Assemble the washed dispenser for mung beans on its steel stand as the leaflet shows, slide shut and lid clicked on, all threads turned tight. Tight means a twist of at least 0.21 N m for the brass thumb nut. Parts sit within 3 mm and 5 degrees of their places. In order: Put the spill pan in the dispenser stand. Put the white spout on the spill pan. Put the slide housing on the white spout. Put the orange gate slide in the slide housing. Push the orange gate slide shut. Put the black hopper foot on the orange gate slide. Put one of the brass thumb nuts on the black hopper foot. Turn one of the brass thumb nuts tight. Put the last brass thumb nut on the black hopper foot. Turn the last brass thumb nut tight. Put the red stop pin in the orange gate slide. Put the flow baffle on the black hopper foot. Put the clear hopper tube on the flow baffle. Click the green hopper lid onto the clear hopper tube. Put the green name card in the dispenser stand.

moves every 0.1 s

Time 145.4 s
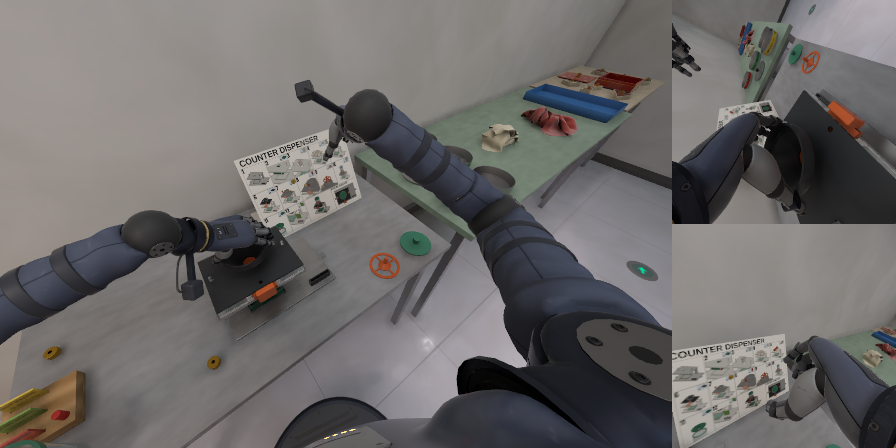C547 R494571380464587535522471593043t515507624i515587625m506544574r490540566l478539559e573581326 L443616331481593531415501448096t511518620i523386621m506390624r489392621l472399603e373572250 E479547

L499498500t501509495i498491492m499489493r500492495l500489493
L500492499t505511492i498487489m498492494r499491494l501491493
L501486497t504506496i499492493m498496497r499493495l500492494
L502484497501499499500t504500499i500501500l500496496
L500486497501499497500i500506504l499496497
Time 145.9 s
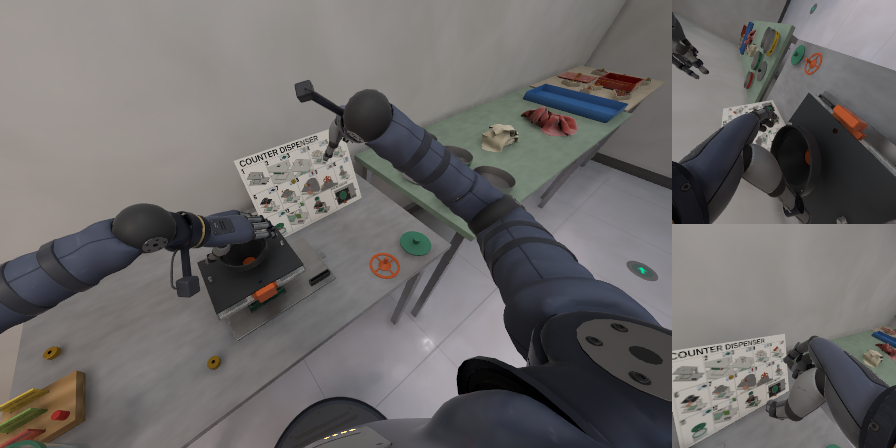C547 R494571380464587535522471593043t515507624i515587625m506544574r490540566l478539559e574581326 L443611330481593532415501447096t514528615i521375612m504380617r488381614l473388597e373570250 E479547

L494488496501497494500t500498500i500506504r500499500l499496497
L489490495502495491500t500499500l499496497
L485493493499493493500
L484496493496492497500
L488498495496494500500
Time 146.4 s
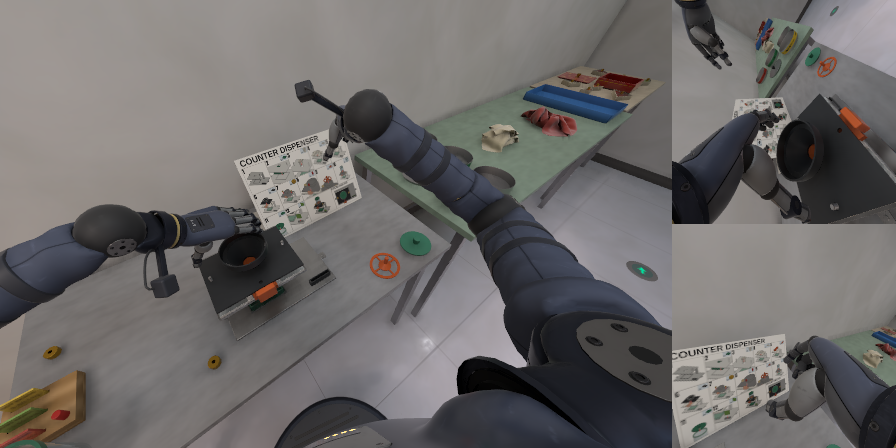C547 R494571380464587535522471593043t515507624i515587625m506544574r490540566l478539559e574581326 L437606327488595530422509438096t515526615i521381616m504381618r488380614l472385594e369569242 E479547

L492500497496496501500
hold
L498500499
Ll500499499
hold
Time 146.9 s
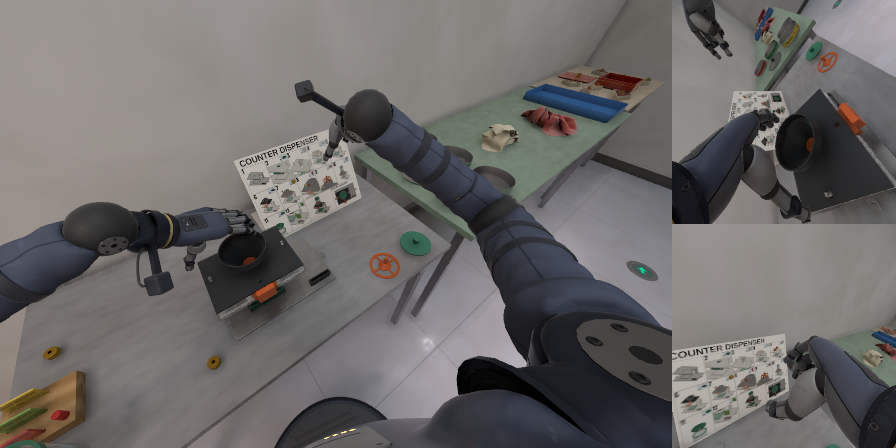C547 R494571380464587535522471593043t515507624i515587625m506544574r490540566l478539559e574581326 L435606326486596526424507435096t515526615i521381616m504381618r488380614l472384594e369568241 E479547

hold
Lt500499501i499502501m500507501r500502501
Lt501495504i497506505m500536500r500524505l500507505
Lt501491506i495510507m501565481r500562493l503540513
Lt501489506i495512506m502563460r502573465l506569494
Lt502491504r503551450l506565463
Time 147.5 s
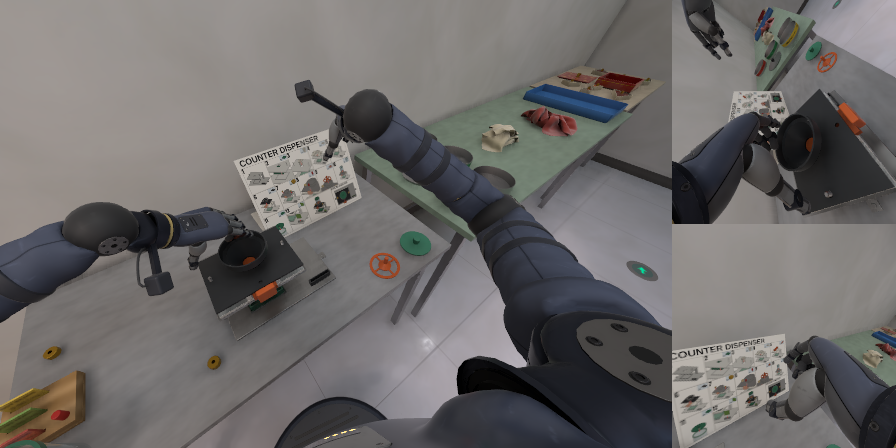C547 R494571380464587535522471593043t515507624i515587625m506544574r490540566l478539559e574581326 L435606326486596526424507435086t516518621i517390622m505444600r488441606l474427607e369568241 E479547

Lt499495502m501512475r502519461l504534454
Lr501503486
Lm500501495r500500498l501500493
Lr500500498l501500498
Lt499497501i500503501r500500497l500500498
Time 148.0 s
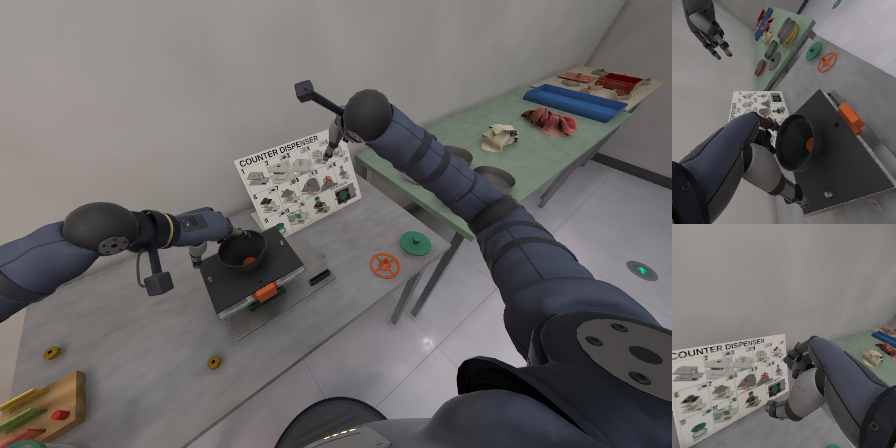C547 R494571380464587535522471593043t515507624i515587625m506544574r490540566l478539559e574581326 L435606326486596526424507435072t515513623i515394624m506456575r490460568l479461562e369568241 E479547

L494500499500498499500t500485502i500515502r500500497
L483501497499497498500t500483502i500517502
L470501494498495497500t500487500i500514500
L458502492497492496500t500491500i500511500e489492470
L451504491497490496500t500490500i500511500
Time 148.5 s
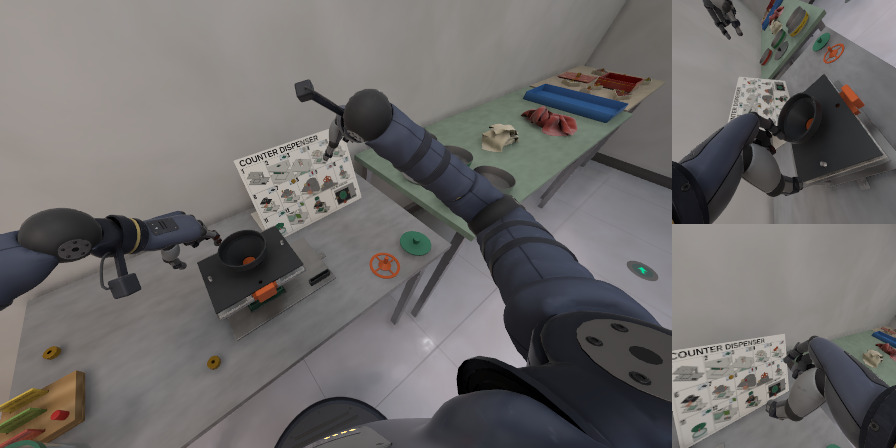C547 R494571380464587535522471593043t515507624i515587625m506544574r490540566l478539559e574580326 L420607323489597521431508428043t515494625i515416625m506456574r490460566l478461560e365566232 E479547

L449505490497489496500t500494500i500505500
L450508490496489496500t500483498i501515498m500500497r500500498l501500498
L450511490496490497500t500498500i500503500m500501500r500500499l501500500
L451513488496490498500t500498500m500500501
L451515487496490498500r500500501
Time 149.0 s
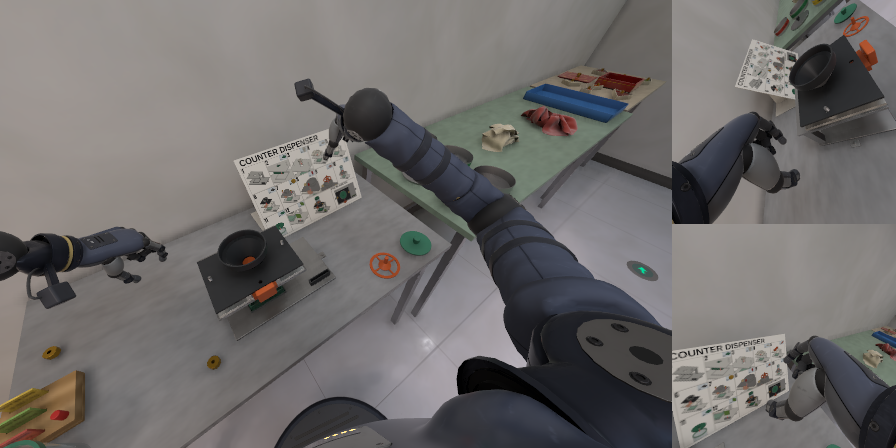C547 R494571380464587535522471593043t515507624i515587625m506544574r490540566l478539559e574580326 L392612317492599512448506415029t515484625i515424625m506457574r490460565l479461560e362564216 E479547

L452517486497491498500
L453518486497491499500i500499500
L454519485497492499500
L455520484498492499500
L455521483498492499500e500496489
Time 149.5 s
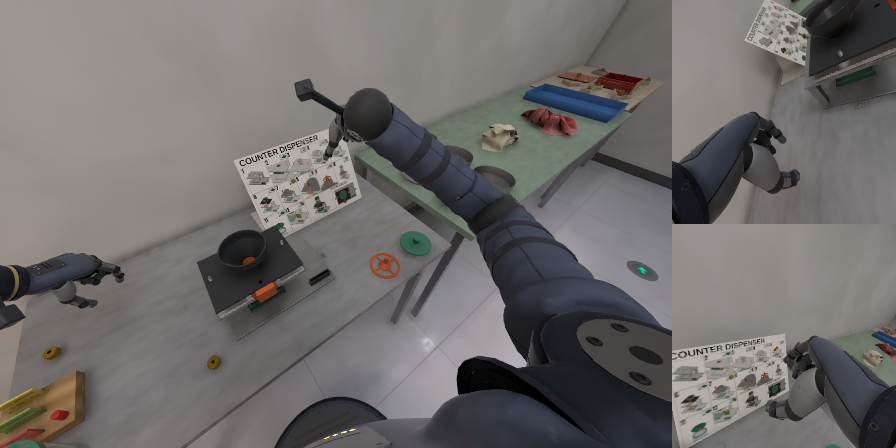C547 R494571380464587535522471593043t515507624i515587625m506544574r490540566l478539559e574580326 L367623308493600506462503407029t515484625i515423626m506456575r490460566l479461560e362564206 E479547

L456521483498493499500
L455521483499493499500
L457523482498493499500
L457524482498493499500
L457525482499494499500
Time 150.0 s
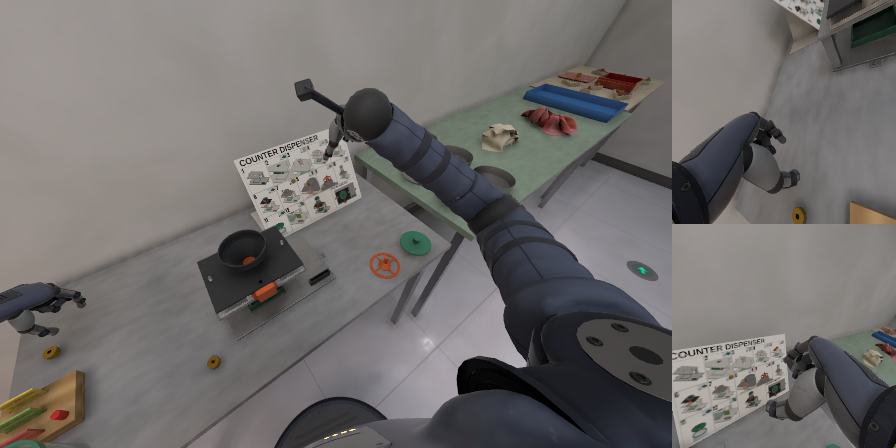C547 R494571380464587535522471593043t515507624i515587625m506544574r490540566l478539559e574580326 L342636298496600502475501403030t515484625i515423626m506456575r490460566l479461560e363565203 E479547

L458525482499494499500
L460526482499493498500
L464526484499494498500
L470525486499495499500
L479522490499495499500
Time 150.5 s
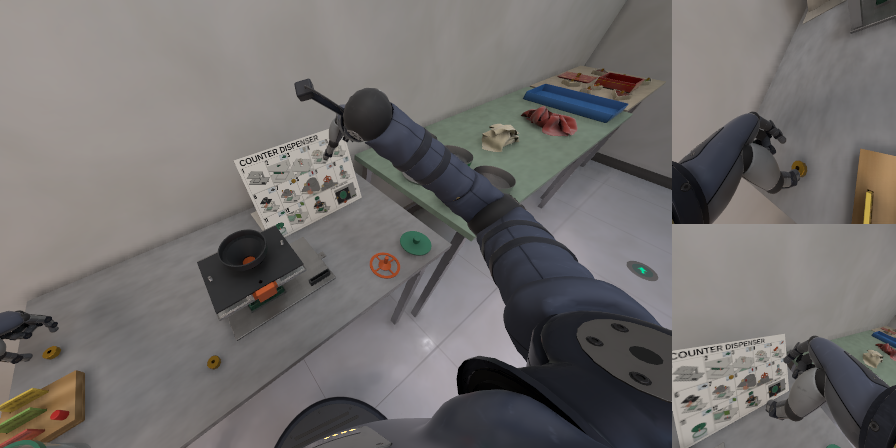C547 R494571380464587535522471593043t515507624i515587625m506544574r490540566l478539559e574580326 L323650289499600500486500401030t515484625i515423626m506456575r490460566l479461560e364572208 E479547

L487519494499496499500
L494512497
L498505499500499500500
hold
hold
hold
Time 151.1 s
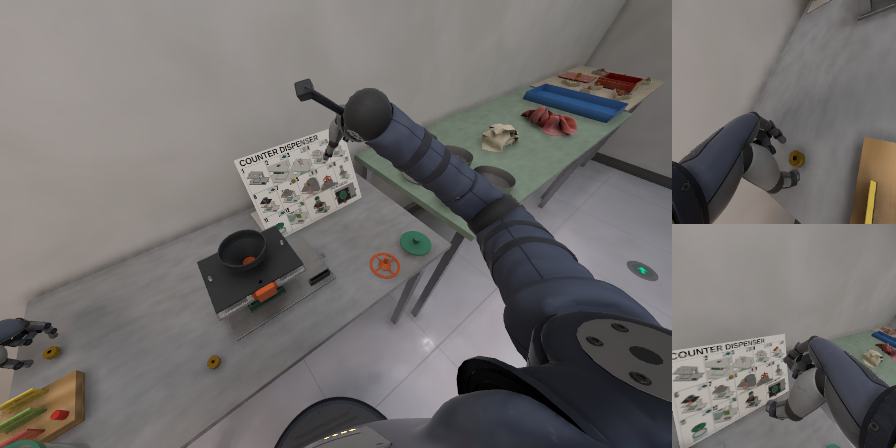C547 R494571380464587535522471593043t515507624i515587625m506544574r490540566l478539559e574580326 L320654288500600500489500401030t515484625i515423626m506456575r490460566l479461560e365576212 E479547

L500501500
L500503500
L501505500500500501500
L501505500
L500505500
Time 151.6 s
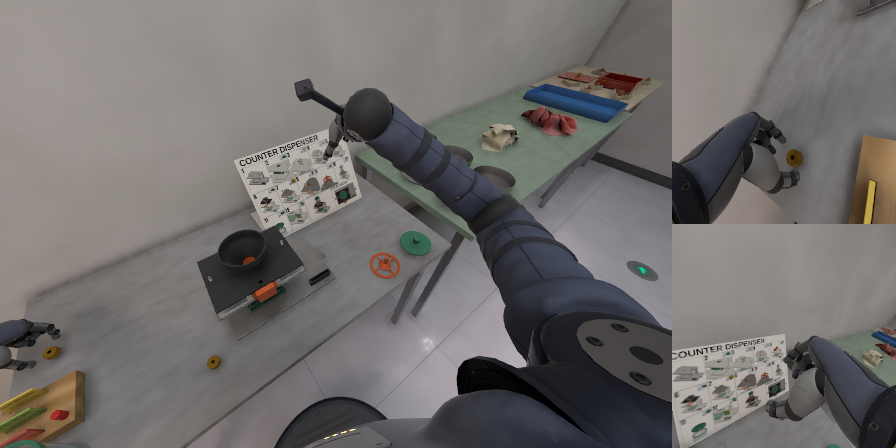C547 R494571380464587535522471593043t515507624i515587625m506544574r490540566l478539559e574580326 L321656288499600500489500401030t515484625i515423626m506456575r490460566l479461560e365577212 E479547

L500505500
L500506500
L500505500
L500505500
L500505500
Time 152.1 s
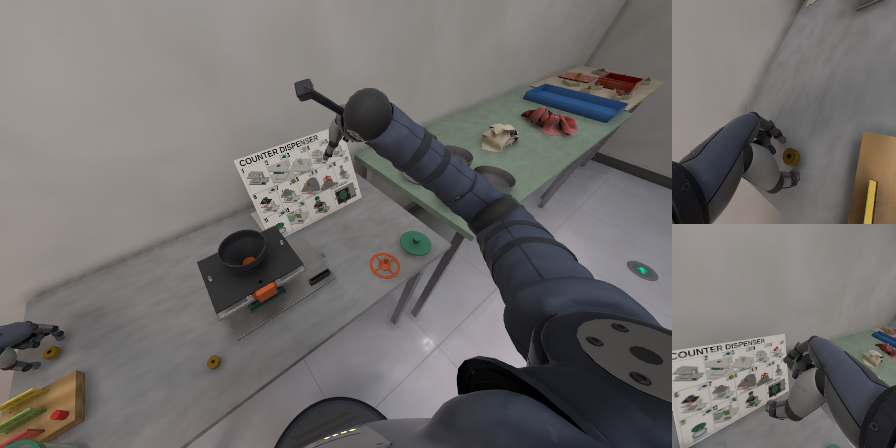C547 R494571380464587535522471593043t515507624i515587625m506544574r490540566l478539559e574580326 L321660288499600500489500401030t515484625i515423626m506456575r490460566l479461560e366579213 E479547

L500506500
L500506500
hold
L500501500
Le499496502
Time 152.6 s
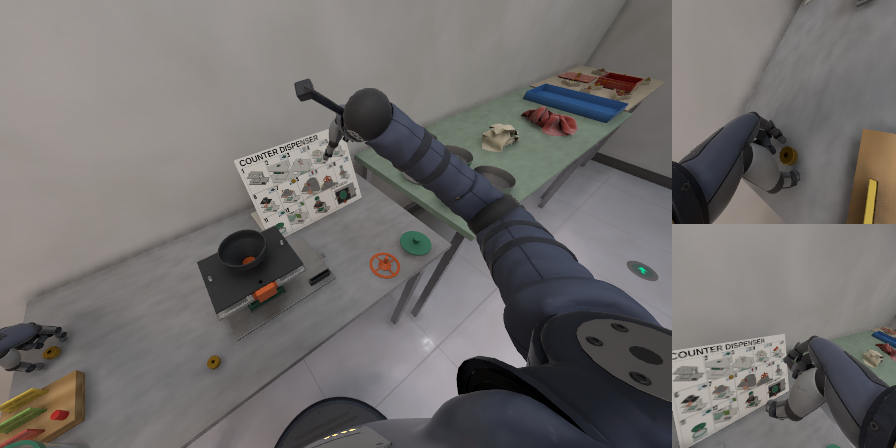C547 R494571380464587535522471593043t515507624i515587625m506544574r490540566l478539559e574580326 L321662288499600500489500401030t515484625i515423626m506456575r490460566l479461560e366580214 E479547

hold
hold
Lt500499500i500501500
Lt500495500i500505500
hold
Lt500495500i500505500
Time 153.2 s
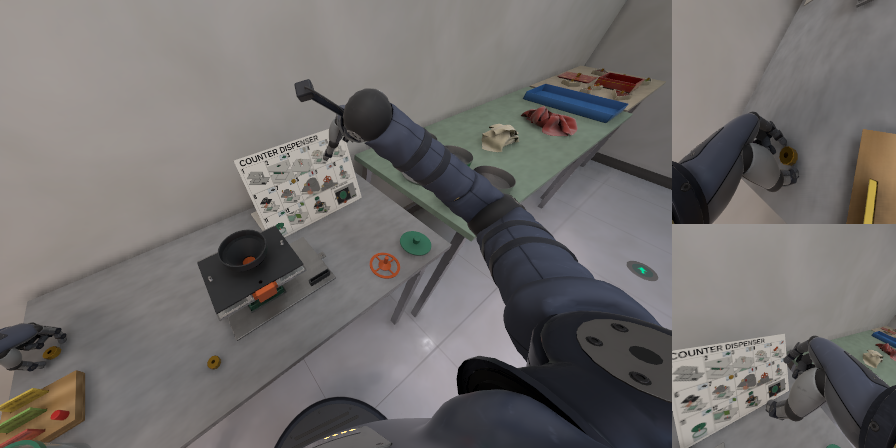C547 R494571380464587535522471593043t515507624i515587625m506544574r490540566l478539559e574581326 L320662288499600500489500401023t515480625i515427626m506456575r490460566l479461560e366580215 E479547

Lt500496500i500505500
Lt500496500i500505500
Lt500496500i500505500
Lt500495500i500506500
Lt500495500i500506500
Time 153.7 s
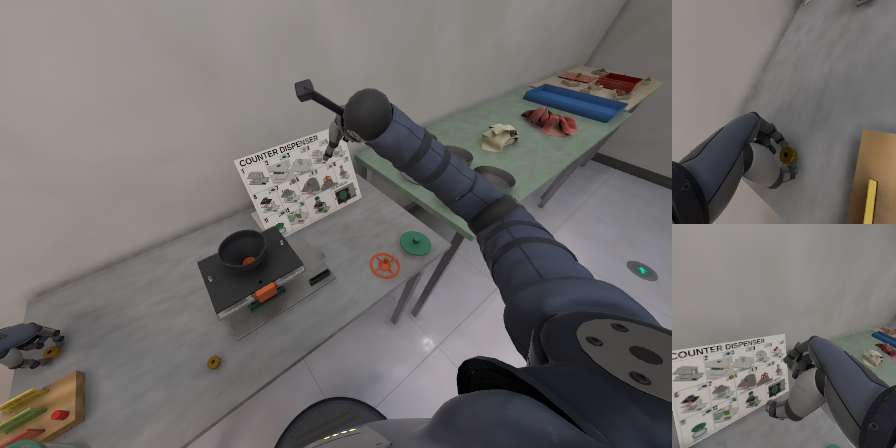C547 R494571380464587535522471593043t515507624i515587625m506544574r490540566l478539559e574581326 L320662288499600500489500401014t515474625i516434626m506456575r490460566l479461560e366580215 E479547

Lt500495500i500506500
Lt500497499i500504499m500500499
Lt500491497i501509497m500500497r500500498l500500498
Lt501486496i502514495r500500497l500500497
L501496500500499500500t501485496m500500497l501500497
L502488500500497500500t501484496i502514496m500500497r500500497l501500497
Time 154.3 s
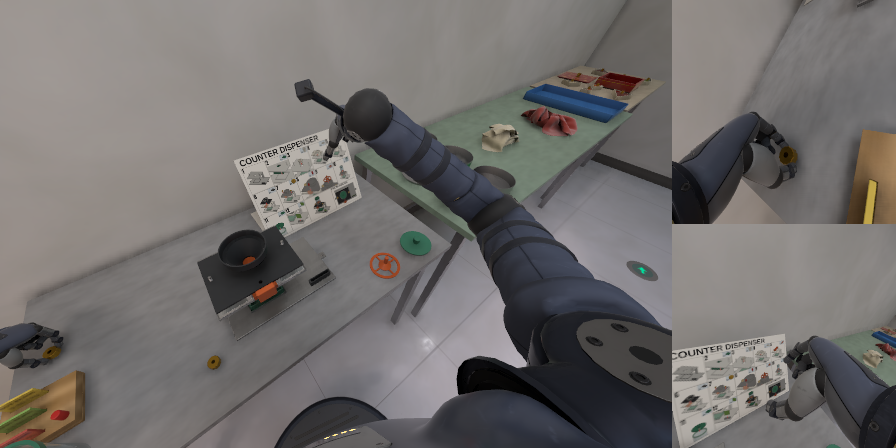C547 R494571380464587535522471593043t515507624i515587625m506544574r490540566l478539559e574580326 L321661288499600500489500401012t515473624i516436625m506456572r490460564l479461557e366579214 E479547

L507480503500493500500m500500497r500500497
L517475506499488500500m500500497l500500498
L526473509499486500500m500500497r500500497l500500498
L533473511500485500500
L536474513501485499500t502485496m500500497r500499497l500499498
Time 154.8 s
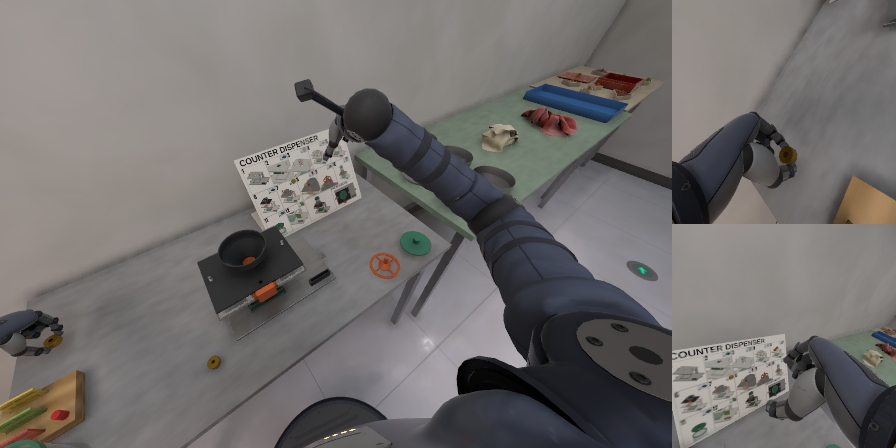C547 R494571380464587535522471593043t515507624i515587625m506544574r490540566l478539559e574581326 L329650291499600498508498400012t515472624i515436626m506456568r490460560l479461554e363567203 E479547

L537473514501486499500
L537472513500486499500m500500497l500499498
L537470513500486499500m500500497r500499498
L537468513500485500500
L537466513500486500500
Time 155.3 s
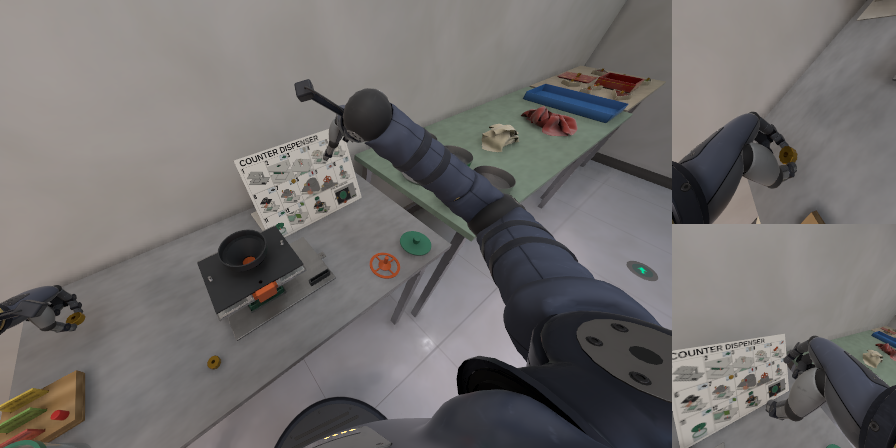C547 R494571380464587535522471593043t515507624i515587625m506544574r490540566l478539559e574581326 L351633299500600499537499407012t515472624i515436626m506456563r490459557l478460552e363561199 E479547

L538467513500487500500m500499500r499498499l500499499
L540470512500488500500
L541472512500488499500
L544477512500489499500e499502528
L546481512499491500500e499502532
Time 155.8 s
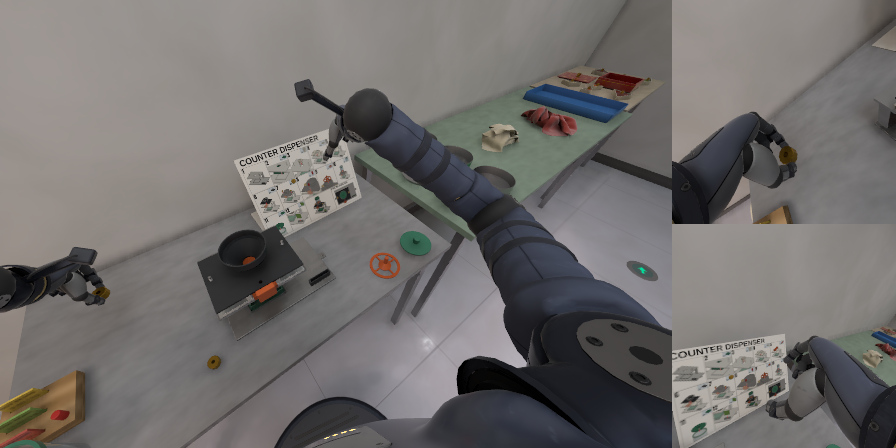C547 R494571380464587535522471593043t515507624i515587625m506544574r490540566l478539559e574580326 L374617306500600500557500418012t515472624i515436626m506455563r490457556l478459551e362562208 E479547

L548487512499493500500e502504539
L550493513500493500500
L550497513500494500500
L550501513499495499500
L549505513499495499500
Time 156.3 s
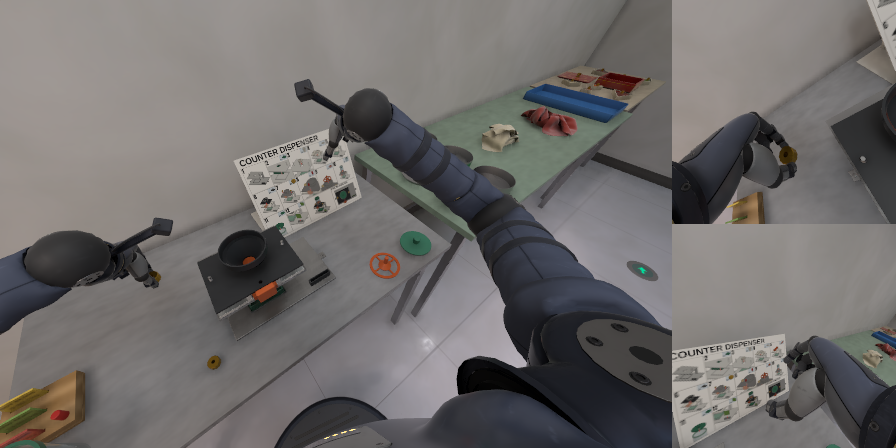C547 R494571380464587535522471593043t515507624i515587625m506544574r490540566l478539559e574580326 L401613313500600500567500426012t515472624i515436626m506455563r490457556l478459551e365567232 E479547

L547507512500496500500
L540508510500497500500e519510539
L532508509500497500500e517506532
L523508506500498500500
L515508504500499500500
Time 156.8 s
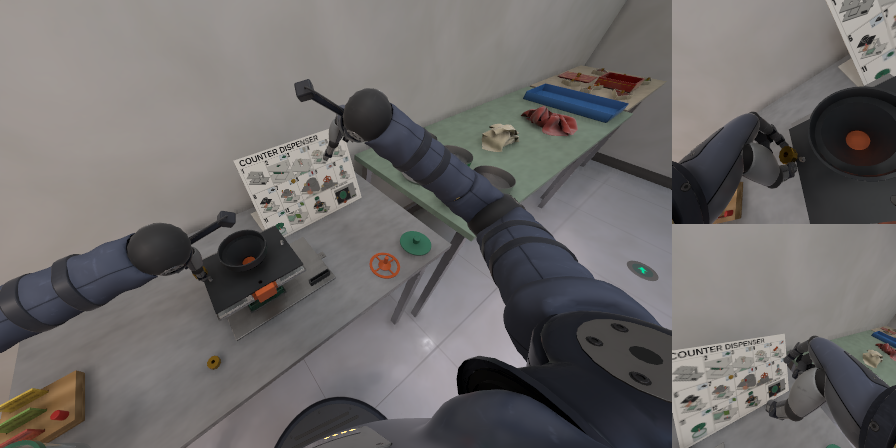C547 R494571380464587535522471593043t515507624i515587625m506544574r490540566l478539559e573580326 L420617318500600500571500430012t515472624i515436626m506455563r490457556l478459551e374572251 E479547

L507504502
L502501500
hold
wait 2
L500502500
L499505499499499501500
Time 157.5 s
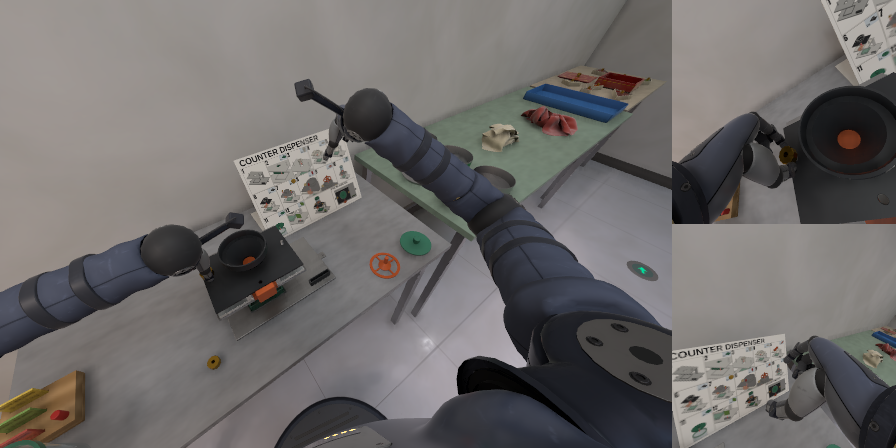C547 R494571380464587535522471593043t515507624i515587625m506544574r490540566l478539559e573580326 L423619319500600500572500430012t515472624i515436626m506455563r490457556l478459551e376573253 E479547

L499506499
L500505500
L500505500
L500504500
L500502499
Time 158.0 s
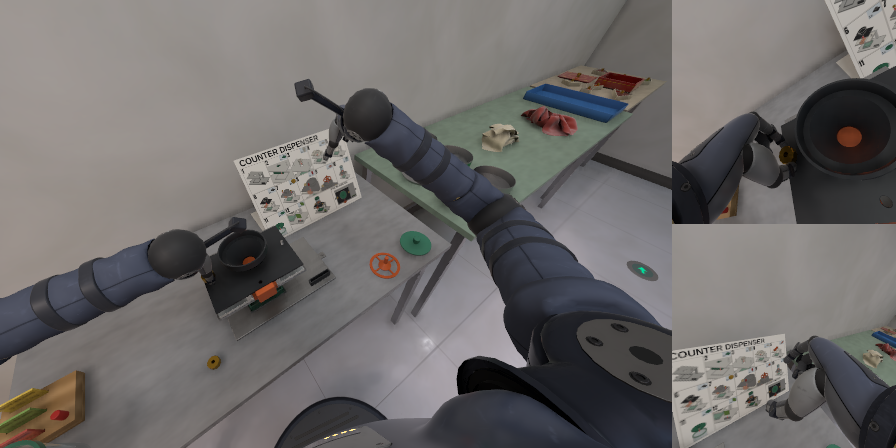C547 R494571380464587535522471593043t515507624i515587625m506544574r490540566l478539559e574580326 L422622319499600499573500431012t515472624i515436626m506455563r490457556l478459551e376575253 E479547

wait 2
Lt501487497i502512497m500500501r500500501l500500501
Lt500501500i500499500m500500502
Lt500505500i500495500m500500503r500501502l500501502
Lr500501502
Lt501503500i499498500m500500502r500501502l501501502
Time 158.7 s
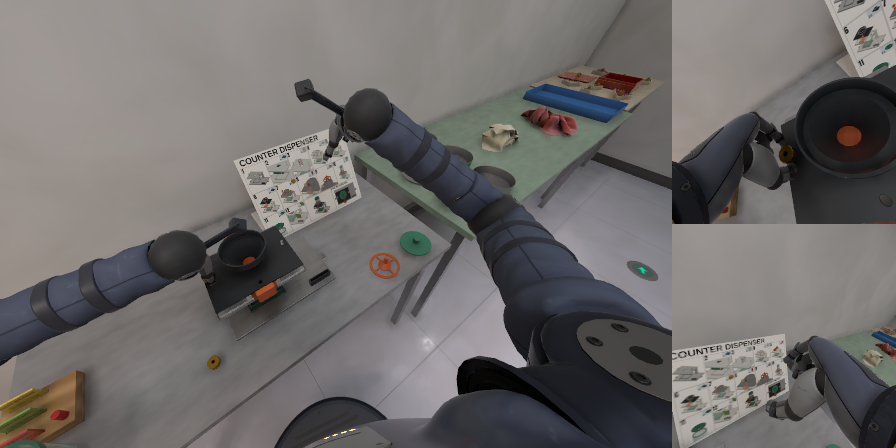C547 R494571380464587535522471593043t515507624i515587625m506544574r490540566l478539559e573580326 L422622318499600499572500431017t515476624i516431626m506455566r490458558l478459553e376575253 E479547

Lt502501500m500500502r500500502
Lr500500502l501500502
Lt501496499i500504499m500500502
Lt500489498i501512498
Lt500482496i502518496r500500501
Lt497484497i503518496m500500501
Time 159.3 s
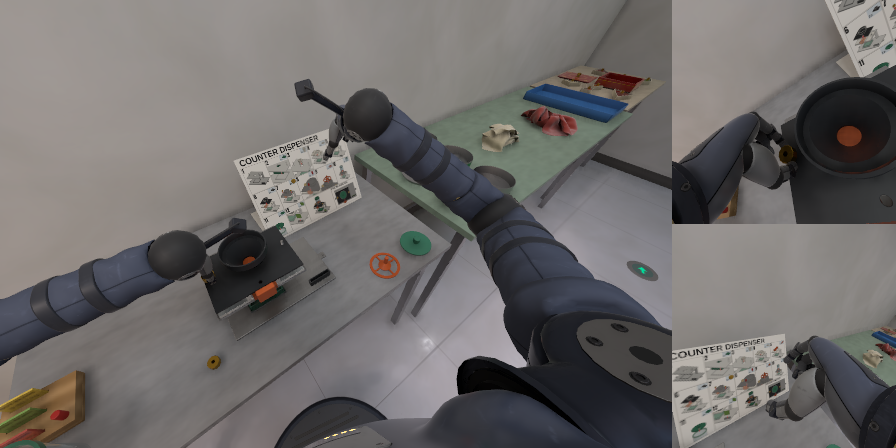C547 R494571380464587535522471593043t515507624i515587625m506544574r490540566l478539559e574580326 L422622318499600499573500431012t517472624i515435625m506455568r490458560l478460555e376575253 E479547

hold
Lt497484496i504517495l500500501
Lt497483495i504518494
Lt497482495i504518494
Lt497481496i503519494m500500501
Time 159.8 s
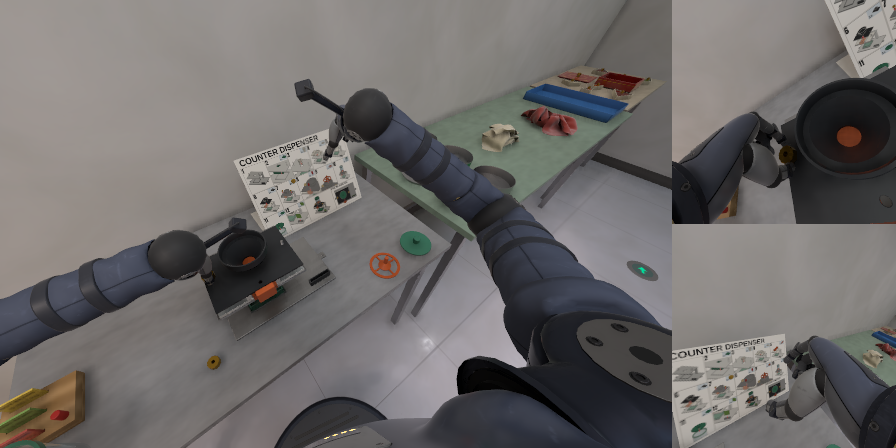C547 R494571380464587535522471593043t515507624i515587625m506544574r490540566l478539559e573580326 L422622318499600499573500431011t511471624i519436626m506455569r490458561l478460556e376575253 E479547

Lt499480496i503519494
Li501519494
Lt503480496i499519494r500500501
Lt496497500i502504500
Lt495500500i503501500
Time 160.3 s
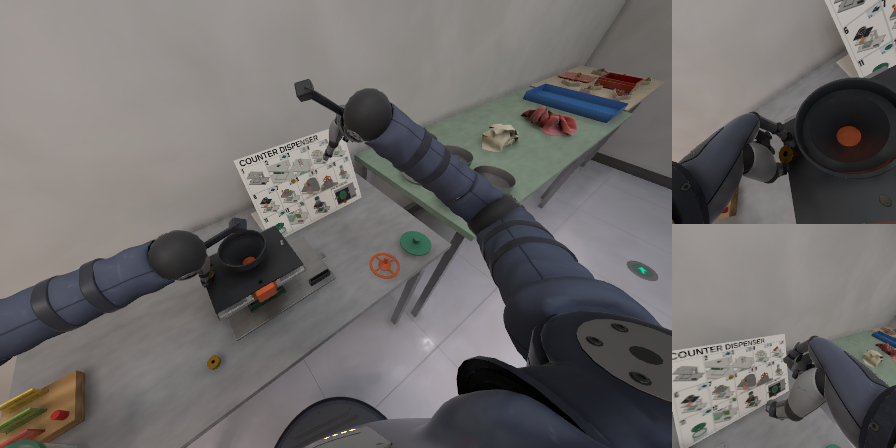C547 R494571380464587535522471593043t515507624i515587625m506544574r490540566l478539559e573580326 L422622318499600499573500431003t502466624i529440626m506455570r490458562l478460556e376575253 E479547

Lt495502500i503499499
Lt499504500i501497499
Lt506507500i495494500
Lt513509500i487492500
Lt516507500i484494500
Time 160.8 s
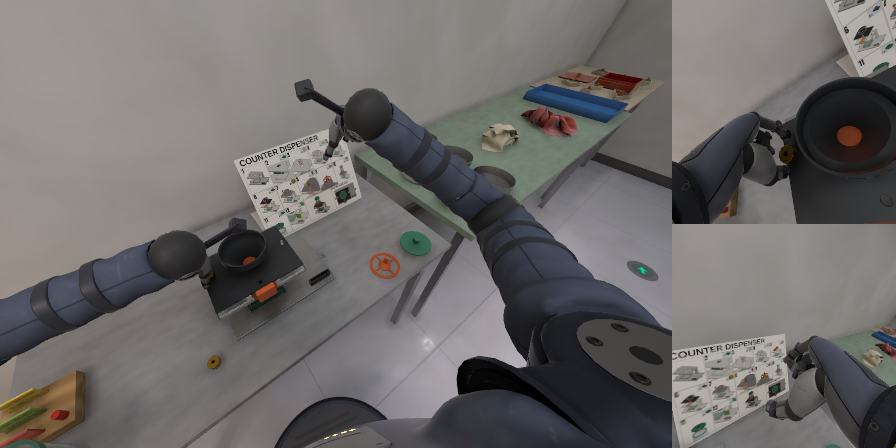C547 R494571380464587535522471593043t515507624i515587625m506544574r490540566l478539559e574580326 L422622318499600499573500431013t505473624i526434626m506455570r490458562l478460556e376575253 E479547

Lt513502500i489499500
Lt507493499i496507499
Lt502485497i501516497
Lt500482496i502518496
Lt497484496i503517495
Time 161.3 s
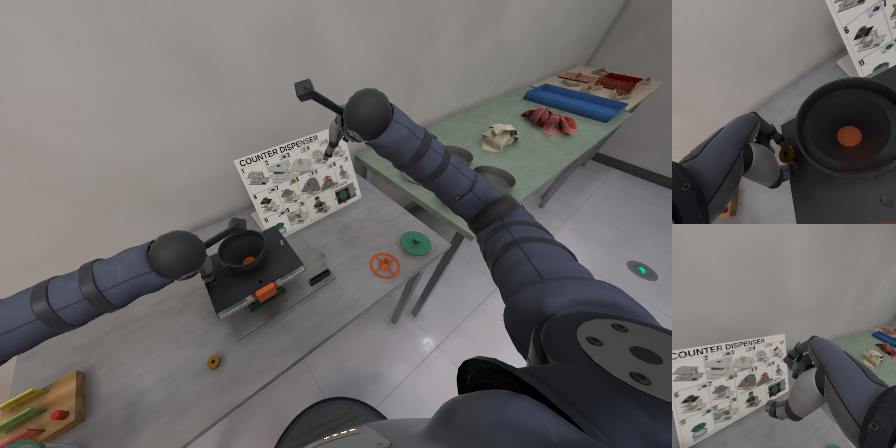C547 R494571380464587535522471593043t515507624i515587625m506544574r490540566l478539559e574580326 L422622318499600499573500431012t517472624i515435626m507455570r490458562l478460556e376575253 E479547

Lt496484496i503517495
Li504518495
Lt497483495i504518494
Lt498481496i504518494
Lt499480496i503519494
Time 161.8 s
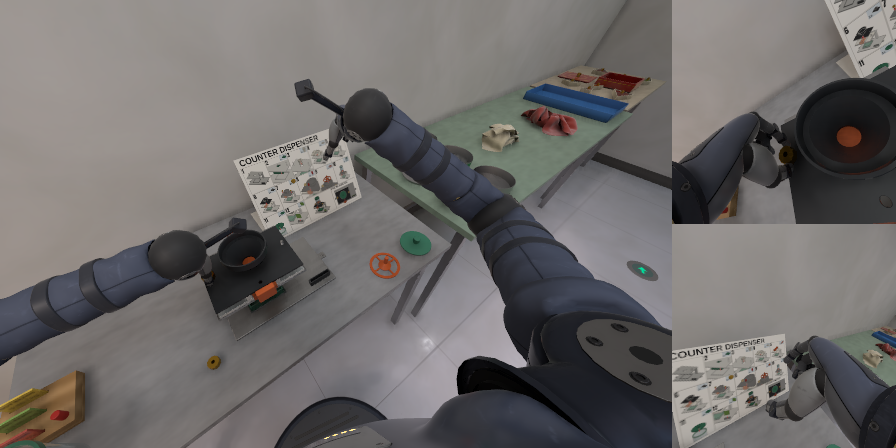C547 R494571380464587535522471593043t515507624i515587625m506544574r490540566l478539559e574580326 L422622318499600499573500431010t510471624i521436626m506455570r490458562l478460556e376575253 E479547

Lt500480496i501519494
Lt502480496i499519494
Lt504481497i497519494
Lt496499500i503502500
Lt495502500i504499500
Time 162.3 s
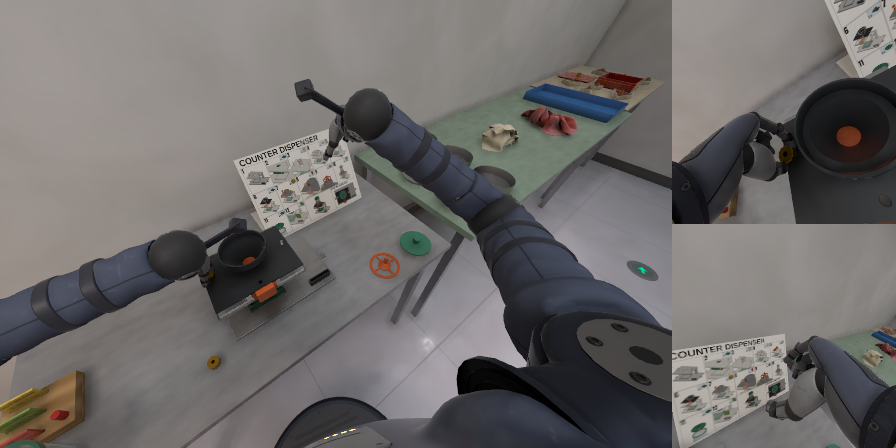C547 R494571380464587535522471593043t515507624i515587625m506544574r490540566l478539559e573580326 L422622318499600499573500431002t501465624i530441626m506455570r490458562l478460556e376575253 E479547

Lt496504500i502497500
L500501500t502507500i497495499
Lt510509500i490492500
Lt517508500i485493500
Lt515504500i487497500
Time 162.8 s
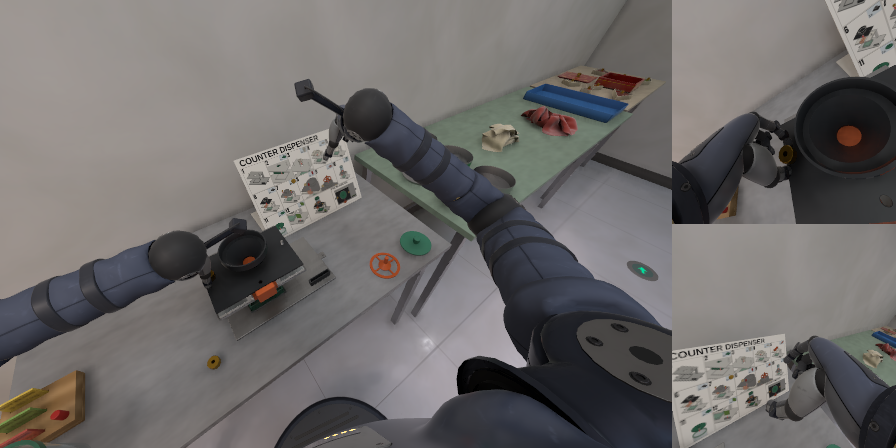C547 R494571380464587535522471593043t515507624i515587625m506544574r490540566l478539559e573580326 L422622318499600499573500431016t508475624i522432626m506455570r490458562l478460556e376575253 E479547

Lt509497499i493504499
Lt503488498i499513498
Lt501482496i502518496
Lt497484496i503518495
Lt497484496
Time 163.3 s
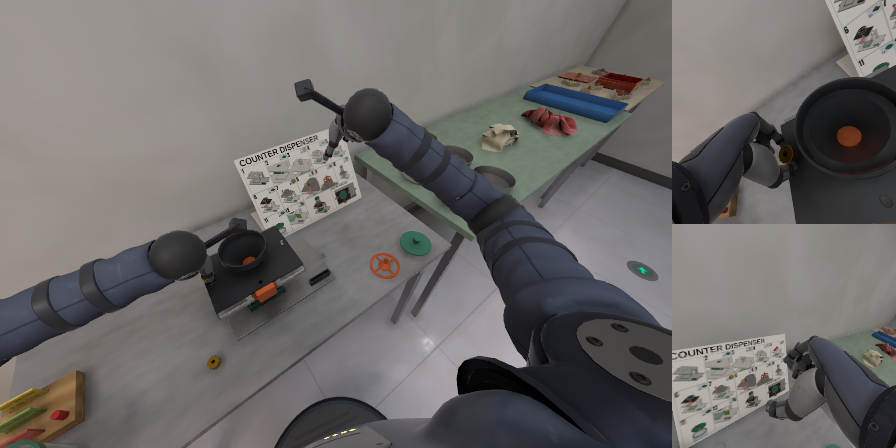C547 R494571380464587535522471593043t515507624i515587625m506544574r490540566l478539559e574580326 L422622318499600499573500431012t516472624i515435626m507455570r490458562l478460556e376575253 E479547

Lt497484496
Lt498483496i504518495
Lt498482495
Lt498481496i504519494
Lt499480496i502519494
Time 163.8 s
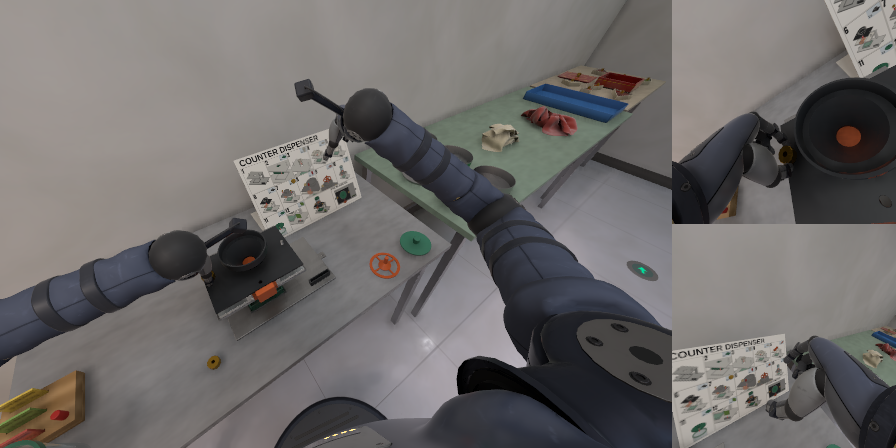C547 R494571380464587535522471593043t515507624i515587625m506544574r490540566l478539559e573580326 L422622318499600499573500431010t509470624i521436626m506455570r490458562l478460556e376575253 E479547

Lt501480497i501519494
Lt503480497i499519494
Lt496498500i503504500
Lt495501500i504500500
Lt496503500i504499500
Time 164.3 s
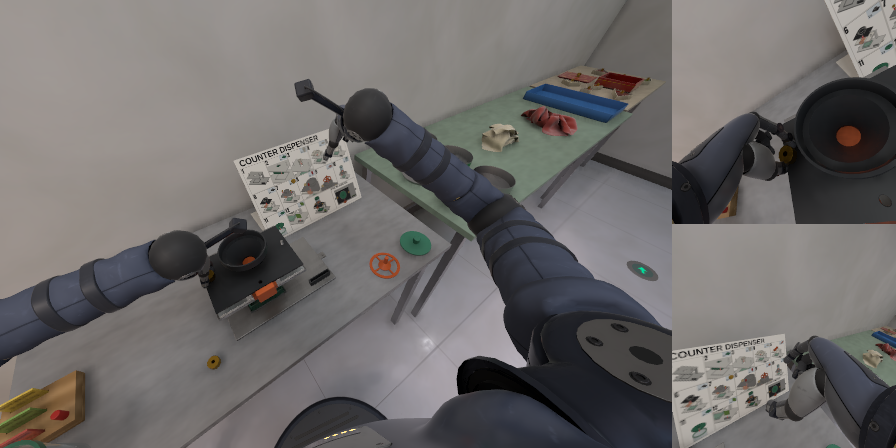C547 R494571380464587535522471593043t515507624i515587625m506544574r490540566l478539559e573580326 L422622318499600499573500431004t500467624i530440626m506455570r490458562l478460556e376575253 E479547

Lt500505500i500496499
Lt507507500i493493500
Lt514508500i486492500
Lt516506500i485494500
Lt511501499i490501499
